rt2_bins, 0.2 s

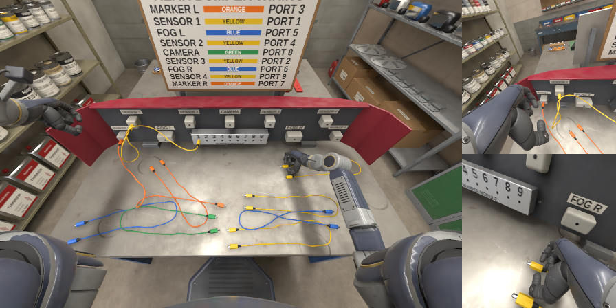R 524 -258 795, -3 37 -93, 100 9 1, 14, tips 18 27 105, 17 68 107, 6 43 74, -10 41 65, -21 40 59. L 472 446 1103, 20 -32 -93, -87 -50 -1, 15, tips 17 -26 106, 17 -68 108, 6 -43 74, -10 -40 66, -21 -39 60. Base. Head 0 52. Camera 106 1 1436, 61 0 -79, 0 -100 0

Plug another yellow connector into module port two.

0 128 128 128 128 128 128 218 128 129 129 128 126 129 128 128 128 128 128 128 128 128 128 128 128 128 128 128 128 214 128 128 128 128 128 128 128 128 128 128 128 128 128 128 128 128 128 128 128 128
